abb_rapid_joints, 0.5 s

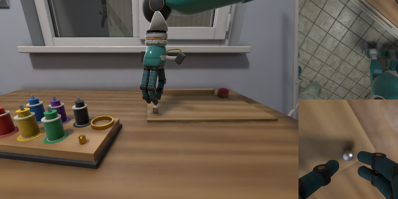R joints 100 82 -79 111 92 -78 -65, 484 -284 64, 1 0 -100, -45 89 -1, 25, tips 0 -21 145, 12 20 147, -12 21 147. L joints 29 142 20 77 -40 115 -74, 369 379 480, 0 0 -100, 0 -100 0, 126, tips 0 75 145, 12 -74 147, -12 -74 147. Torso joints 390. Base. Head -34 20. Camera 173 -52 195, 78 -53 -34, -56 -83 0
T_ROB_R: MoveAbsJ [99.8,81.9,-79.0,110.6,92.3,-77.6,-65.3], vmax, fine, tool0;
T_ROB_R: g_MoveTo 24.8;
T_ROB_R: Set_thumb [0.0,-21.4,145.5];
T_ROB_R: Set_index [11.5,20.5,147.0];
T_ROB_R: Set_middle [-11.5,20.6,146.8];
T_ROB_L: MoveAbsJ [28.8,142.4,20.4,77.5,-39.7,114.5,-73.8], vmax, fine, tool0;
T_ROB_L: g_MoveTo 126.1;
T_ROB_L: Set_thumb [0.0,75.1,145.4];
T_ROB_L: Set_index [11.5,-74.1,146.5];
T_ROB_L: Set_middle [-11.5,-74.1,146.5];
Set_torso [389.6];
Set_base [0.0,0.0,0.0];
Set_head [-34.0,19.9];

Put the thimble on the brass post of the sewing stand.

T_ROB_R: MoveAbsJ [98.3,81.6,-79.3,110.3,91.2,-76.3,-66.5], vmax, fine, tool0;
T_ROB_R: g_MoveTo 25.1;
T_ROB_R: Set_thumb [0.0,-21.5,145.4];
T_ROB_R: Set_index [11.5,20.4,147.1];
T_ROB_R: Set_middle [-11.5,20.2,146.8];
T_ROB_L: MoveAbsJ [28.7,142.4,20.4,77.5,-39.7,114.5,-73.8], vmax, fine, tool0;
Set_base [0.0,-0.1,0.0];
Set_head [-33.9,19.9];
